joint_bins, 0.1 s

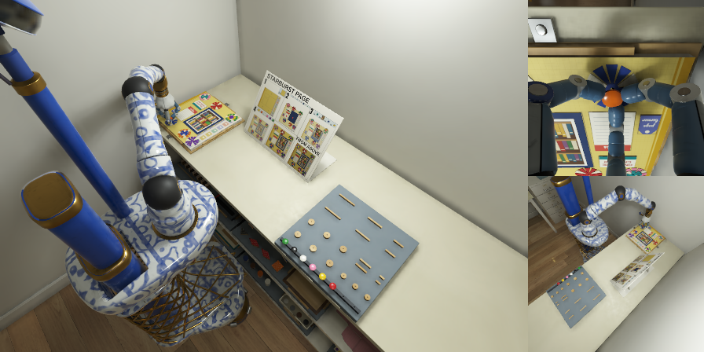R joints -67 57 -12 63 12 61 -6, 357 524 28, 0 1 -100, 50 86 1, 18, tips 0 -21 132, 12 8 133, -12 8 133. Torso joints 489. Base. Camera -68 -586 983, 42 45 -79, 73 -69 0

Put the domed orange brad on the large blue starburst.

127 129 127 127 127 129 129 5 128 128 128 128 128 128 128 128 128 128 128 128 128
